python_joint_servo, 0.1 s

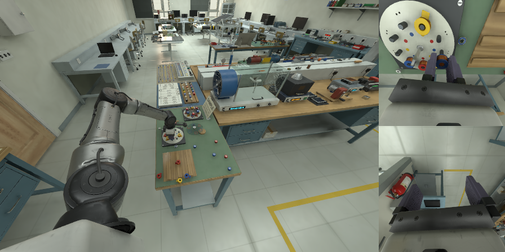R joints 10 112 4 107 115 -96 17, 363 -514 478, 0 0 -100, 0 100 0, 94. L joints 64 94 -105 87 95 -49 151, 283 677 64, 0 0 -100, -35 -94 1, 24. Torso joints 463. Base. Head 69 45. Camera 189 76 751, 25 67 -70, 93 -36 0
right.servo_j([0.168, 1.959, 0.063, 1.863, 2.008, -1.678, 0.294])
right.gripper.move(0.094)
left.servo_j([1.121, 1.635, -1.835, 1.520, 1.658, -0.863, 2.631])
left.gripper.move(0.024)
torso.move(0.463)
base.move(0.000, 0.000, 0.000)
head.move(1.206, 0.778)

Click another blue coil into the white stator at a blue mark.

left.servo_j([1.115, 1.628, -1.840, 1.509, 1.662, -0.853, 2.623])
left.gripper.move(0.000)
